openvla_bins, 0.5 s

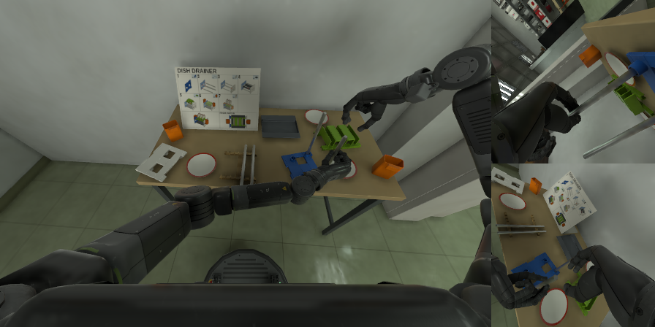R 336 -123 505, 0 60 80, -58 -66 49, 30, tips 15 25 124, 24 69 125, 7 70 125, -10 40 66, -21 39 60. L 322 -35 590, 31 -77 55, -95 -25 18, 8, tips 15 -36 124, 22 -59 126, 7 -59 125, -10 -43 56, -22 -42 51. Base. Head 0 52. Camera 628, 0 -59 -81

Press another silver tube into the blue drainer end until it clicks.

128 128 128 128 128 128 80 128 128 128 128 128 128 128 128 128 128 128 128 128 128 128 127 133 130 128 128 128 48 127 144 132 129 117 130 128 117 130 128 128 129 128 128 128 128 128 128 128 128
